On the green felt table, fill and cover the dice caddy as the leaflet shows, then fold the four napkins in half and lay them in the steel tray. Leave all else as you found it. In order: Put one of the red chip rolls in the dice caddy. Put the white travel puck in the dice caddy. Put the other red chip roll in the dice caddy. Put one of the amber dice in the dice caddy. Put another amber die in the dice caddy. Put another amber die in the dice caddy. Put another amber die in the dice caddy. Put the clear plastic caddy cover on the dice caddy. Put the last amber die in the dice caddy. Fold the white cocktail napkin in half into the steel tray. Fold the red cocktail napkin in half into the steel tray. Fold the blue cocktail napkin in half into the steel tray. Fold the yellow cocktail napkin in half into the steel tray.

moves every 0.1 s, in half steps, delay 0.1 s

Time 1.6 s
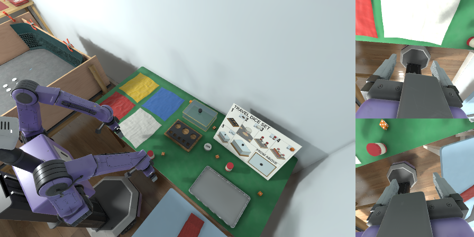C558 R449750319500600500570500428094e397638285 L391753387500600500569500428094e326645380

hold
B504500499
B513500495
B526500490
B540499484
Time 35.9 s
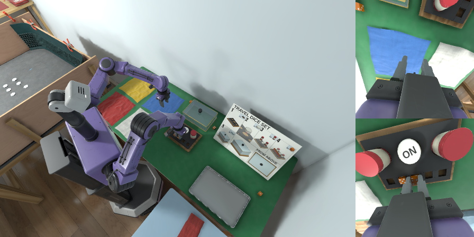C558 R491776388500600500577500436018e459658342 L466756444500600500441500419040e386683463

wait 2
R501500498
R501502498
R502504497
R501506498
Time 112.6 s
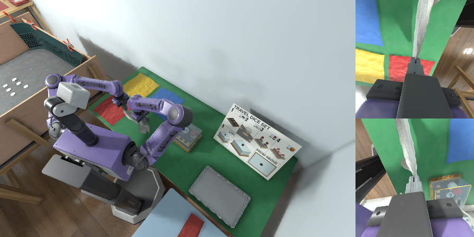C558 R435748402500600500562500578002e496661356 L398749431500600500438500422002e315685433

R529454530498466499500 L499454486499466502500
R530454533498466499500 L502454485499466502500
R528454532500466500500 L503454483500466500500e503466483
R528452532500466500500 L504452481500466500500e503466483
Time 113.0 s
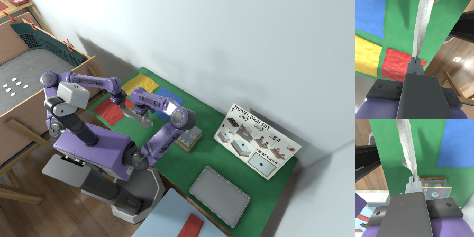C558 R440740407500600499544501590002e500664353 L398740428500600500456500410002e315678430

R525454533500466500500 L505452480500466500500e504466481
R522454533500466500500 L506454481499466502500e506464481
R520460530500468500500 L505458482499468502500
R516466525500474500500 L505466487499476502500
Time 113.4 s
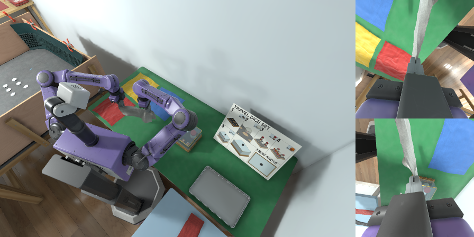C558 R444731413500600499524501597002e501665353 L399732425500600499476500403002e315671427

R511476518501482498500 L504476489500482500500
R506486510 L501488494
hold
R500498500500500500500
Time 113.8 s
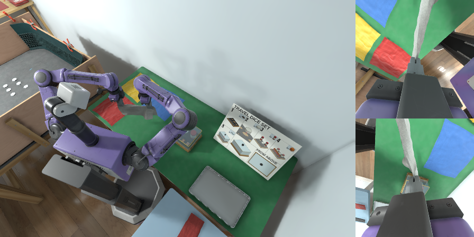C558 R446727416500600500514500599002e501665353 L400727423500600499486500401002e316667424

R500500500 L500500500
hold
hold
hold
hold
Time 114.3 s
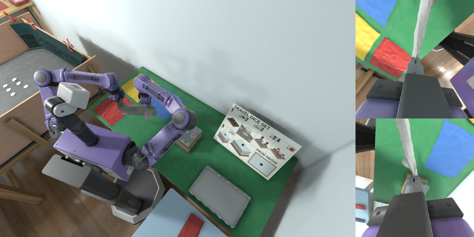C558 R446727416500600500514500599002e501665353 L400727423500600499486499401002e316667424

hold
R500500500500500496500
R500500500499500490500
R500500500499500486500
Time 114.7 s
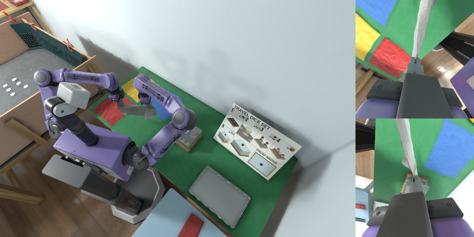C558 R446727416501600500514500599002e501665354 L400727423500600499486499401002e316667424

R500500500497500485500
R500500500499500486500
R501500498498500487500
R501500498499500490500
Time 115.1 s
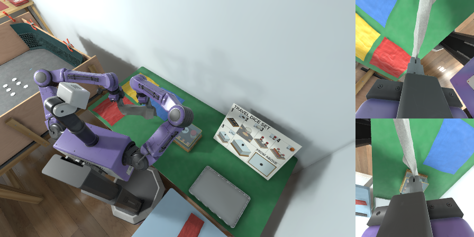C558 R446727416510599499514500599002e497662355 L400727423500600499486499401002e316667424

R501500498498500492500
hold
hold
hold
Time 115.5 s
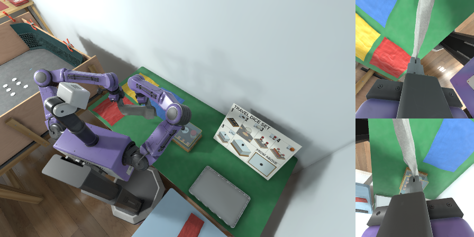C558 R446727416515599497514501599002e494660357 L400727423500600499486499401002e316667424

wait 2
B500500499
B501500495
B502500488
R502500501 B503500479
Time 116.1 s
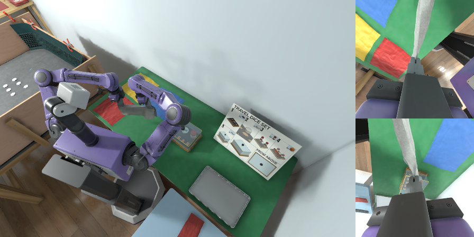C558 R447727416515599497515500599002e494660356 L400727423500600499485499401002e316667424

B505500470
R503500499 L503500499 B506500462
R503500499 B507500455
B508500449
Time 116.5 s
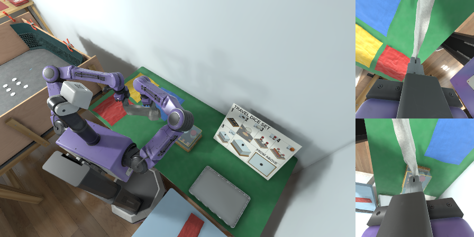C558 R455727412514599496524501597002e497660349 L410728423500600499476499403002e325667431

B509500442
R503500499 B510499436
B511499430
B512499426
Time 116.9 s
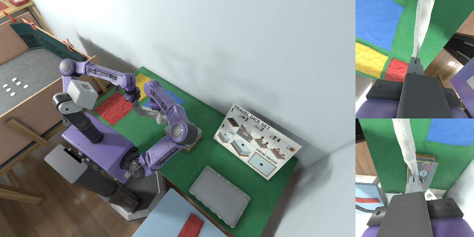C558 R470727402514599494540500592002e500660334 L427728421500600499460499408002e344667443

R501500498 B513499423
B513499419
B513499416
R501500498 L501500498 B514499413
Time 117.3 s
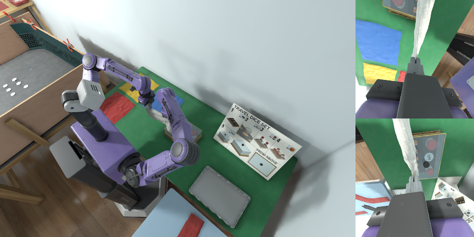C558 R487727386512599491560501580002e501660313 L449728414500600499441499420002e372667454

B514499412
B514499412
B514499413
B514499414
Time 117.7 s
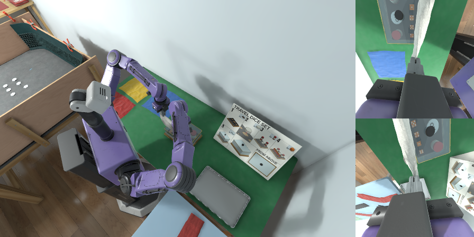C558 R500727364509599488578501563002e496660290 L471728400500600499422499437002e406667458

B514499415
B513499418
B512499421
B512499426
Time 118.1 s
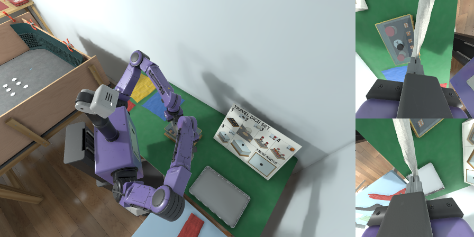C558 R508727340506599486591501542002e485660270 L488728383499600499410499457002e439667455

L497498501 B511499431
B510499437
B509499442
B509499449
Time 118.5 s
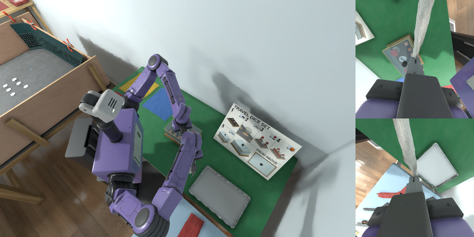C558 R509727320503599485597501524002e473660255 L498728366499600500403499476002e465667445

L499500502 B507499456
B506499464
R499498502 L498500503 B504499471
B503499479
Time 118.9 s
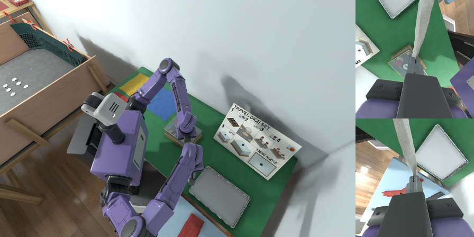C558 R508727308501599485599500512002e464660247 L503728354499600500401499488002e481667436

B502500487
R501500503 L498500503
hold
L501500503
